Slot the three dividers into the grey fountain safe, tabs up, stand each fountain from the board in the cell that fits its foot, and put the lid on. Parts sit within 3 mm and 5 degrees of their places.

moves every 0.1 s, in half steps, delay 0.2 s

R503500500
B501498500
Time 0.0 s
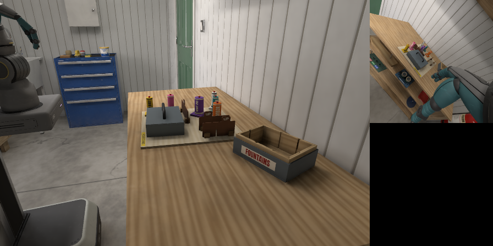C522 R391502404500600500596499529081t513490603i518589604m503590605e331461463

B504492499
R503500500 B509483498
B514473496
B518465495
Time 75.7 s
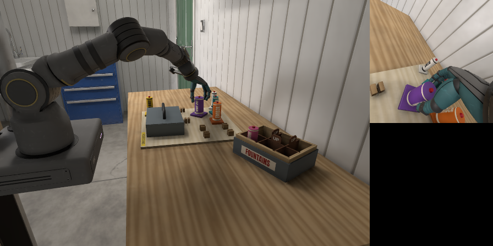C522 R517566490500600500585500552053t513506605i518572605m503572605e465500404

hold
Rt500505500i500495500m500494500
Rt500510500i500489500m500489500
Rt500511500i500489500m500488500
Rt500510500i500495500m500494500
Rt500499500m500498500
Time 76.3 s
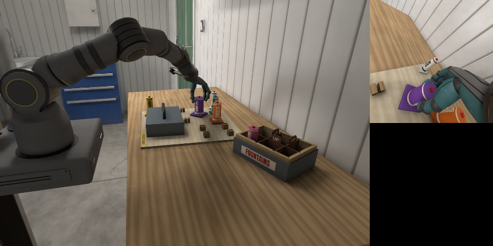C522 R517566490500600500585500552044t513510605i518567606m503567606e465501404

Rt500503499i500496499m500499499
Rt500504499i500495499
Rt500506499i500495499m500497499
R500486500
R500466500
R500436500e493482493
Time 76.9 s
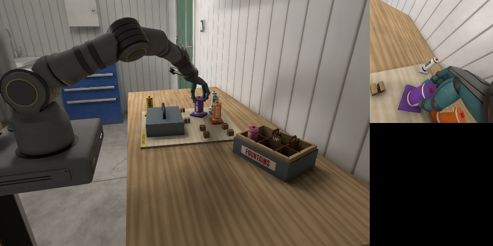C522 R517566490500600500585500552035t513514605i518562605m503561605e465501404

R500406497m500498500e490474490
R504388490e489470489
R511378480499502499500e486466486
R526392456499506501500
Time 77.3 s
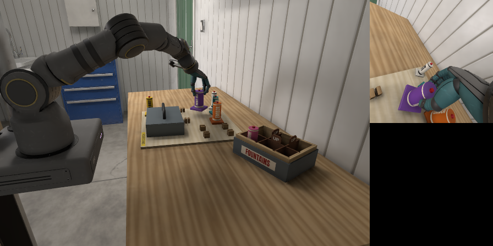C522 R517556490500600500585500552035t513514605i518562605m503561605e464498403

R544416426499512501500
R563448397499516501500
R576474379499518501500
R580490371497520503500e505498438
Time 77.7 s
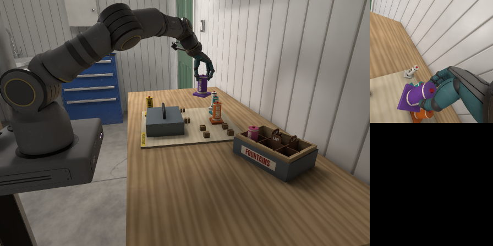C522 R521540483500600500587501549035t513514605i518562605m503561606e462493400

R583498369497520503500e506506442
R583502366497520503500e508510446
R583502366496520501500e508512452
R583500366496522501500e508516457
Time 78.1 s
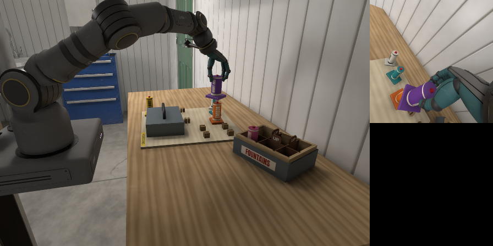C522 R534538463498600499592502540035t513514605i518562605m503561606e462492390

R583502369496522501500
R584502367497522503500
R583502366497520503500
R583502369499520501500
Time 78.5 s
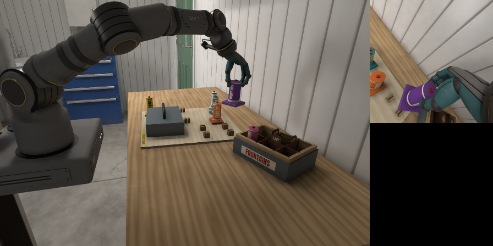C522 R547538441497600497596504529035t513514605i518562605m503561606e464494383

R579502373499520501500
R566510391499518501500
R547522423499512501500
R526526456
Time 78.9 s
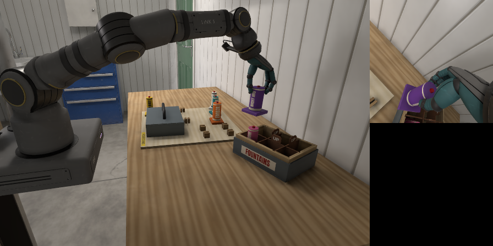C522 R560539421495600497598506518035t513514605i518562605m503561606e466499381

R512520479
hold
Rt501506499
hold
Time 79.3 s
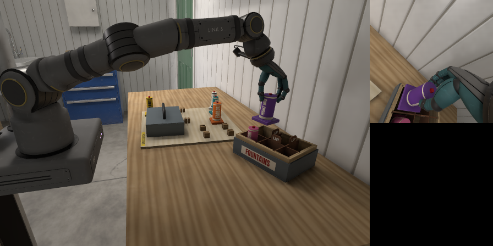C522 R565543413494600497599506514035t513514605i518562605m503561606e468504382

hold
hold
hold
hold
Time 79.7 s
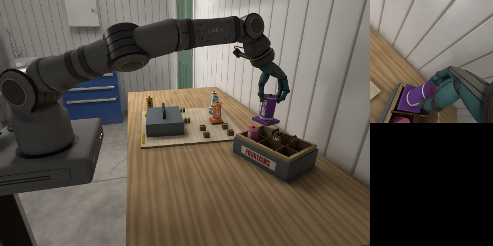C522 R565543413494600497599506514035t513514604i518562605m503561606e468504382

R499498501
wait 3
R499504499496500499500
R499508499491500497500
R500516497
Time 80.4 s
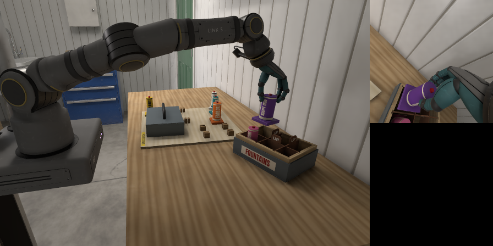C522 R564543413494600497599506514035t513514604i518562605m503561606e468504382

R500520497
R501522496
R503524494
R503524494e504514490
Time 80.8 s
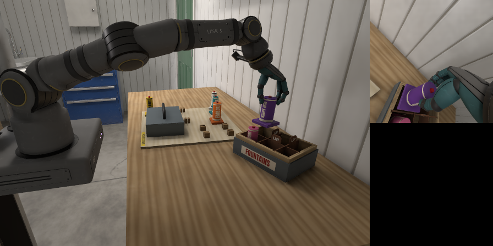C522 R565545413496600493599505514035t513514604i518562605m503561606e468503382

R504522493
R504518496
R504514499
R504512501
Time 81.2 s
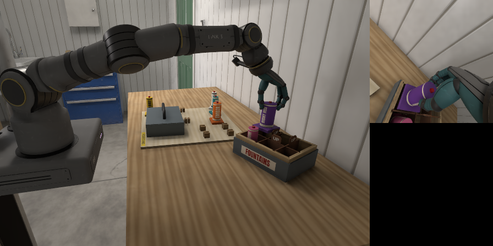C522 R565549412495600493599505514035t513514604i518562605m503561606e468505381

R503512503
R500512503500500497500
R499516501501500496500
R494524497504500493500
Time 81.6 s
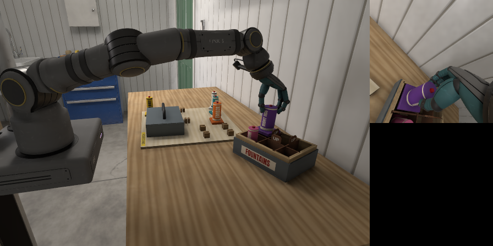C522 R566551412495600493599506514035t513514604i518562605m503561606e469507381

R489536495507500490500
R489544495
R490548496506500494500
R496544499503500497500
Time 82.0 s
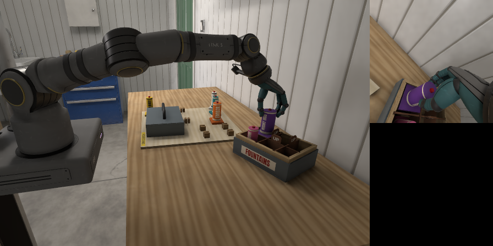C522 R565555412499600494599502514035t513514604i518562605m503561606e468506377

R499538499
R499528499
R500518497
R500510500
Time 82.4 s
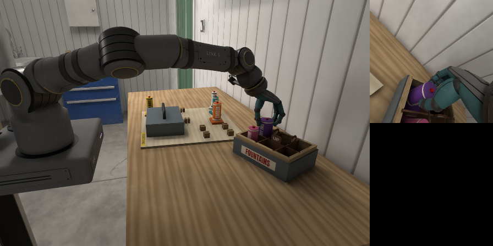C522 R564563412501600496599499514035t513514604i518562605m503561606e468506374

R500504500
hold
hold
Rt500504500i499497500m501498499
